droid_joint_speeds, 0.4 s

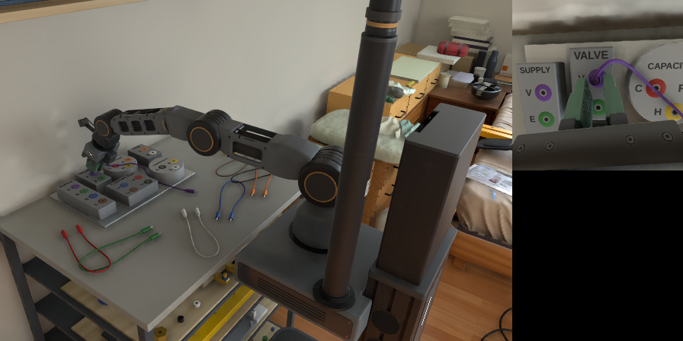R joints -9 77 28 0 45 1, 791 115 81, 49 7 -87, 15 -99 0, 17. Torso joints 518. Base. Camera -283 806 772, 48 -72 -50, -82 -58 4

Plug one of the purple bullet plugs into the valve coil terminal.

[0.00, 0.02, -0.07, 0.02, 0.07, -0.01, 0.82, 0.000, 0.000, 0.000, 0.000]
